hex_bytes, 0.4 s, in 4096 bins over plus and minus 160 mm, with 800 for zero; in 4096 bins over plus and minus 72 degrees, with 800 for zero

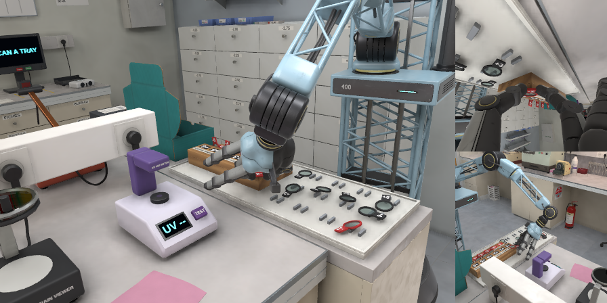R 59 363 805, -8 74 67, -100 -5 -7, 15, tips 0 -20 176, 30 124 157, 0 18 178, -30 124 157. Camera 430, -2 35 94, 100 5 0

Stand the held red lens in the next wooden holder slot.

7BF8087BC7FF80A802FFF8008397E880078585F8007AE7E8800781861
